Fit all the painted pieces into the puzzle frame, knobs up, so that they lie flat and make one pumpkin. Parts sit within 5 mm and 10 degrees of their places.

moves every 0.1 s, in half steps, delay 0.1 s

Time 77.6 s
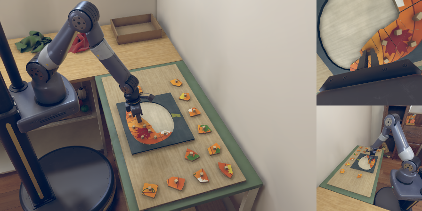C543 R477771520516599504521501402011e429638526

R498502500
hold
hold
R498502500500500500516
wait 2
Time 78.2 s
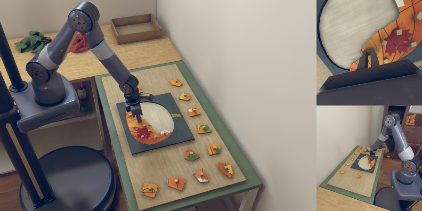C543 R477771520516599504521501402016e429638526

hold
hold
hold
R500486500
R500460502
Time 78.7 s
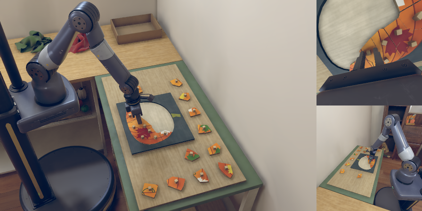C543 R477771520516599504521501402027e429638526

R500448502
R498454502
R498470500
R500486500
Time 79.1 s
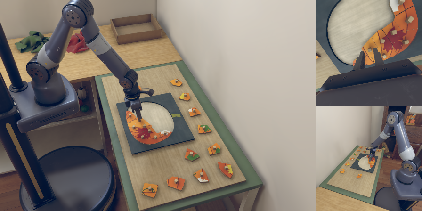C543 R477761520516599504521501402027e422632528

hold
hold
hold
B499497500
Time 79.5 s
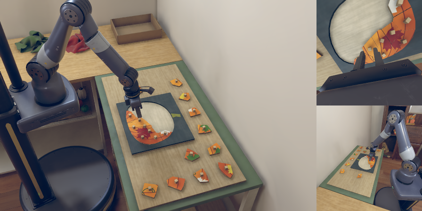C543 R477760520516599504521501402027e422632528

B497489500
B495478500
B492466500
R501500496500500500500 B489456499
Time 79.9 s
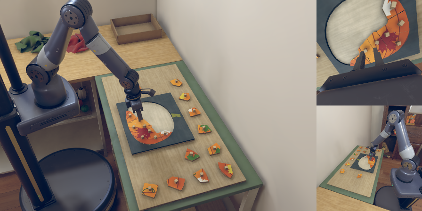C543 R479760514516599504521500402027e424632524

B487447499
B486441499
B485438499
B485437499
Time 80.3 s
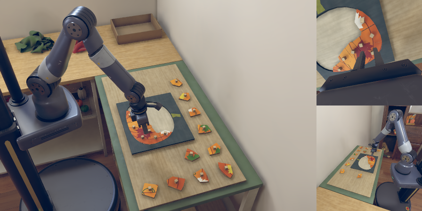C543 R488760487516599503520500402027e433632495

B485439500
B486442500
B487448499
B489455499
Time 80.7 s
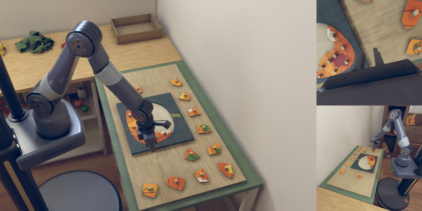C543 R496761462516599504520500402027e441632471

B491464499
B494476500
B497488500
hold
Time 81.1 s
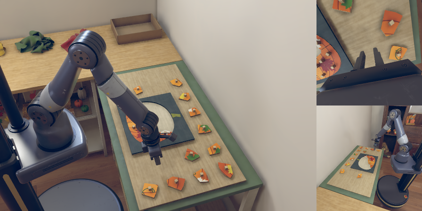C543 R500761451516599504520501402027e444632459

hold
hold
hold
R502500498
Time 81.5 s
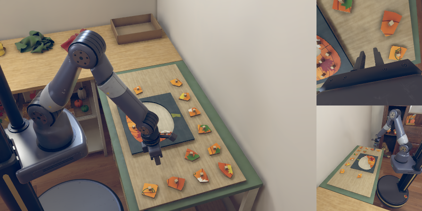C543 R499760451516599504520500402027e444632459

R511502498
R527506495500500502500
R549508491499498506500
R574510486499498508500
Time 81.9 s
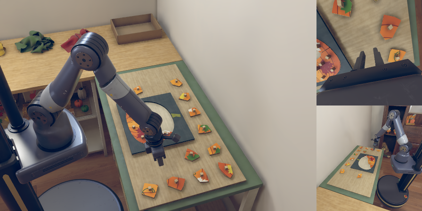C543 R506762450514599503521500402027e448635459

R592512479499498508500
R600514476498498510500
R604514477496498509500
R604514479497498507500
